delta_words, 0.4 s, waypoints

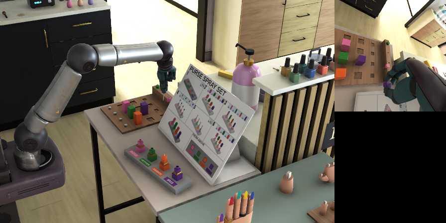R -10 856 1618, 6 99 -9, 3 9 100, 10, tips 15 34 124, 24 59 125, 6 60 124, -10 42 56, -22 41 52. Base. Camera 1033, 0 51 86, 100 -1 0

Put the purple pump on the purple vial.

R right 10 down 3 near 160 tipaway 1 ccw 25 tipleft 1 close 10t502516494i498490497m500493497r500500500l501499501 B500500500
